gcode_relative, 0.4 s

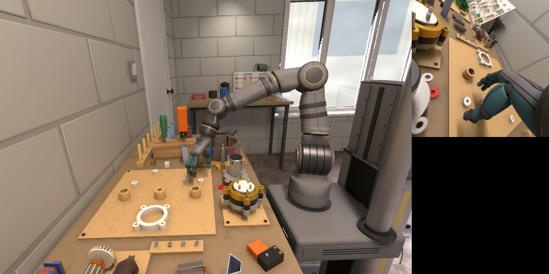R 435 -6 51, 0 0 -100, 71 71 0, 58, tips 13 4 105, 20 75 106, 5 74 105. Base. Camera 418 614 383, -1 -94 -33, -100 2 -3

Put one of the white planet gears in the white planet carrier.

G91 G1 X0.8 Y-0.1 Z-8.7 A0.0 B0.0 C0.0 S28.3
M100 (thumb) 0.1 12.3 0.1
M100 (index) 0.0 -8.6 0.0
M100 (middle) 0.0 -8.1 0.1
